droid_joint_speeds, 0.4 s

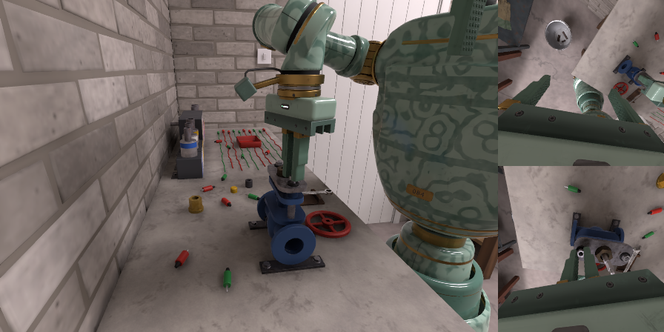R joints 116 13 -104 86 -104 97 -142, 513 -26 176, 0 0 -100, 3 -100 0, 12. L joints 133 39 -99 86 162 -131 95, 513 231 356, 0 0 -100, 0 -100 0, 110. Torso joints 269. Base. Camera 771 288 334, -45 -82 -35, -88 48 0

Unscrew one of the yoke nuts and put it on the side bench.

[0.01, 0.01, 0.00, 0.01, 0.00, 0.01, -0.01, 1.00, 0.00, 0.00, 0.00, 0.00, 0.00, 0.00, 0.00, 0.00, 0.000, 0.000, 0.000, 0.000]
